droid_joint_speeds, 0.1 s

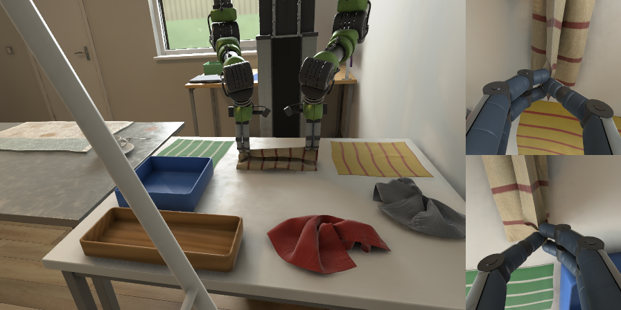R joints -18 -3 84 8 -111 16, 379 -118 74, 15 0 -99, 99 4 15, 0, tips 0 -8 146, 12 4 147, -12 5 147. L joints -22 -4 85 14 -110 25, 360 91 74, 13 0 -99, -99 -4 -13, 0, tips 0 8 144, 12 -2 145, -12 -2 145. Torso joints 810. Base. Camera 1228 40 451, -88 -21 -42, -19 98 -7

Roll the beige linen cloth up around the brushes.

[0.06, 0.32, -0.48, -0.01, -0.09, -0.10, 1.00, 0.000, 0.000, 0.000, 0.000, 0.000, 0.000, 0.000, 0.000, 0.000, 0.10, 0.29, -0.45, 0.04, -0.05, -0.06, 1.00, 0.000, 0.000, 0.000, 0.000, 0.000, 0.000, 0.000, 0.000, 0.000, 0.000, 0.000, 0.000, 0.00]
